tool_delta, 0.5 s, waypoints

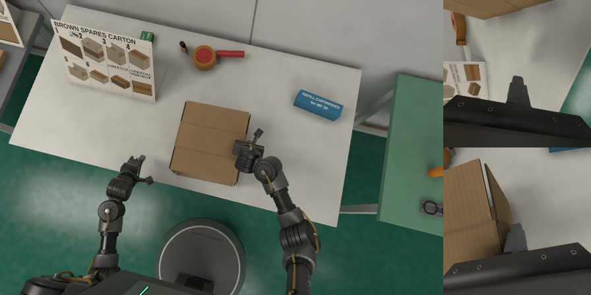R 107 1135 266, 11 87 47, 97 1 -24, 0. L -338 1203 218, 15 72 68, -31 69 -66, 0. Base. Camera 1271, 0 98 22, 100 0 0

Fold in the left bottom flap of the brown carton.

R499500503499502500500 L509512476506481567561
